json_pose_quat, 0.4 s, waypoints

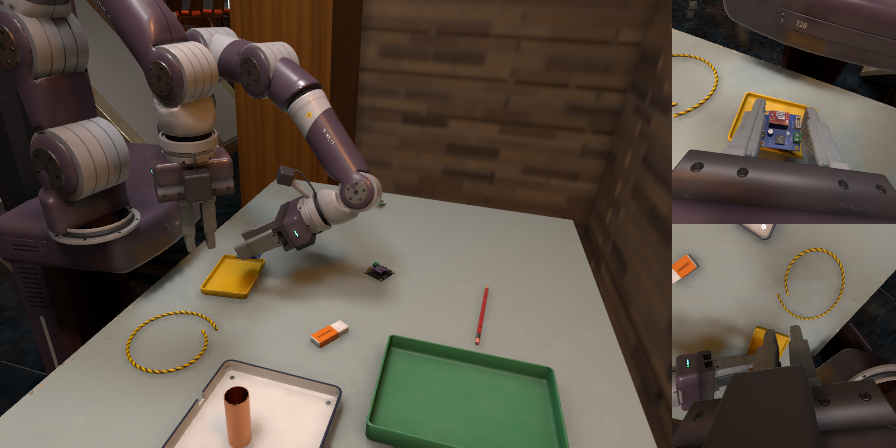R 255 -252 167, -2 4 -100, -86 -51 0, 16. L 274 -97 75, -87 -5 -50, -5 100 0, 41. Base. Camera 498 -794 484, -9 89 -45, 99 12 4
{"right": {"position": [0.255, -0.252, 0.167], "rotation": [0.012, -0.869, 0.495, 0.018], "gripper": 0.016}, "left": {"position": [0.274, -0.097, 0.075], "rotation": [0.501, 0.021, -0.865, 0.014], "gripper": 0.041}, "base": [0.000, 0.000, 0.000]}

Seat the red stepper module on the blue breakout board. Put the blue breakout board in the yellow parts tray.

{"right": {"position": [0.250, -0.262, 0.167], "rotation": [0.002, -0.869, 0.494, 0.016]}, "left": {"position": [0.260, -0.103, 0.067], "rotation": [0.501, -0.010, -0.865, -0.003], "gripper": 0.001}, "base": [0.000, 0.000, -0.001]}
